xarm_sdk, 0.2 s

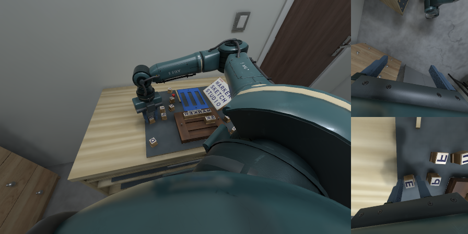R 432 -254 35, 1 0 -100, -31 -95 0, 36. L 349 431 147, 1 -1 -100, -95 30 -1, 110. Base. Head -46 46. Camera 85 -58 435, 48 -50 -72, -72 -69 0
right.set_servo_cartesian([432.4, -254.3, 34.6, -179.8, -0.5, -17.9])
right.set_gripper_position(276)
left.set_servo_cartesian([348.6, 430.5, 147.2, -179.2, -0.1, -107.4])
left.set_gripper_position(850)
base.move(0.0, 0.0, 0.0)
head.move(-46.2, 45.7)

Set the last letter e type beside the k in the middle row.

right.set_servo_cartesian([432.3, -254.4, 34.5, -179.8, -0.5, -17.9])
right.set_gripper_position(0)
base.move(-0.1, -0.1, 0.0)
head.move(-46.1, 45.7)
